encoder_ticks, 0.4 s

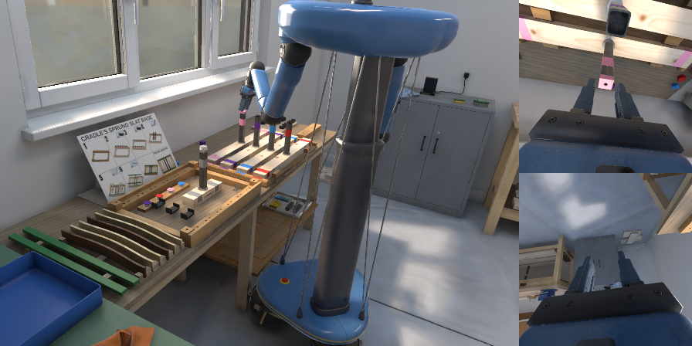R joints 40 1 140 0 -106 0, 387 -473 281, 44 -38 -81, 65 76 0, 44. L joints 0 27 98 -13 -112 38, 607 260 233, 21 20 -96, -70 72 0, 38. Torso joints 708. Base. Camera -1358 804 790, 86 -29 -41, -29 -96 7
2502,2060,3644,2043,844,2054,44,2047,2358,3162,1903,771,2483,38,708,0,0,2048

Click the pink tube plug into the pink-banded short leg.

2502,2060,3644,2043,844,2054,44,2086,2436,3071,1954,767,2452,38,708,0,0,2048
